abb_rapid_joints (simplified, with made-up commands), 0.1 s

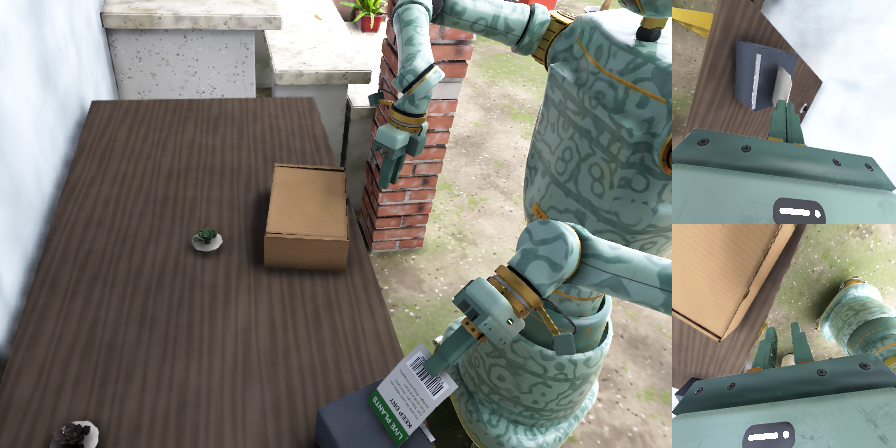R joints 112 20 -103 99 -114 90 103, 498 -43 131, 12 4 -99, -77 -62 -12, 21. L joints 104 74 -102 119 59 -77 10, 571 403 160, 73 25 -64, 61 19 77, 0. Torso joints 274. Base. Camera 825 758 721, -21 -74 -64, -97 21 8
T_ROB_R: MoveAbsJ [111.9,19.9,-103.4,99.4,-113.6,90.1,103.4], v10, fine, tool0;
T_ROB_R: g_MoveTo 20.5;
T_ROB_L: MoveAbsJ [104.3,73.7,-102.5,119.0,59.0,-77.3,10.4], v10, fine, tool0;
T_ROB_L: g_MoveTo 0.0;
Set_torso [274.5];
Set_base [0.0,0.0,0.0];

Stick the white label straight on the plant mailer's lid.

T_ROB_R: MoveAbsJ [112.4,25.1,-104.8,95.6,-112.3,86.8,87.3], v300, fine, tool0;
T_ROB_R: g_MoveTo 0.0;
T_ROB_L: MoveAbsJ [107.6,75.5,-100.0,122.9,65.3,-82.9,9.9], v300, fine, tool0;
T_ROB_L: g_MoveTo 0.1;
Set_base [0.2,0.1,0.0];
